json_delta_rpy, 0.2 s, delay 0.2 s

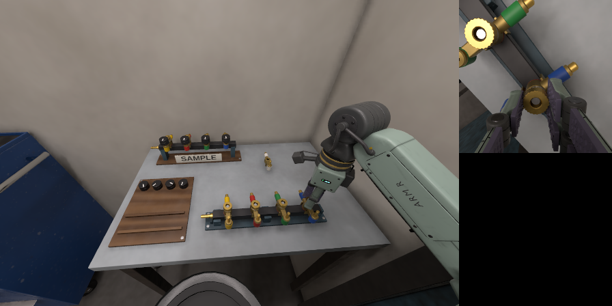R 408 -325 85, 0 1 -100, 63 -77 -1, 24. Base. Camera 237 -26 468, 73 -23 -64, -30 -95 0

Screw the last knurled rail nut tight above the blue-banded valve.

{"arm": {"position": {"x": 0.1, "y": 0.1, "z": 0.5}, "rotation": {"roll": 0.0, "pitch": 0.1, "yaw": -24.1}, "grip": 0.16}}
